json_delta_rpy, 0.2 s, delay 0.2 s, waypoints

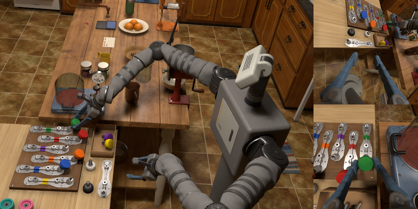R 703 -407 24, 61 -11 -78, -5 -99 11, 46. L 485 10 122, 40 -58 -70, -45 -80 40, 53. Camera 712 994 1346, -22 -73 -65, -97 21 9

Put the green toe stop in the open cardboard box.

{"right": {"position": {"x": 1.0, "y": 1.2, "z": 4.1}, "rotation": {"roll": -23.5, "pitch": 13.6, "yaw": 37.1}, "grip": 0.30}, "left": {"position": {"x": -0.8, "y": 0.5, "z": -0.8}, "rotation": {"roll": 0.2, "pitch": 0.5, "yaw": -0.5}}}
